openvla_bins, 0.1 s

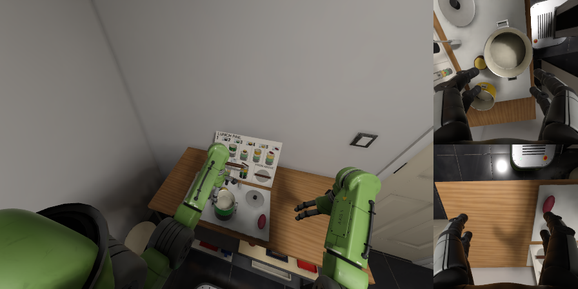R 407 302 585, 0 76 65, -96 -19 22, 126, tips 18 -74 147, 18 74 147, -18 74 147, -18 -74 147. L 7 225 718, 1 76 65, -50 57 -65, 94, tips 19 56 147, 18 -54 147, -18 -54 147, -18 54 147. Base. Camera 829, 0 -76 -65

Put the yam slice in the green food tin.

128 128 128 128 128 128 255 128 128 128 128 128 128 128 128 128 128 128 128 124 125 139 128 136 135 161 128 126 128 128 129 128 128 130 128 128 126 128 128 128 128
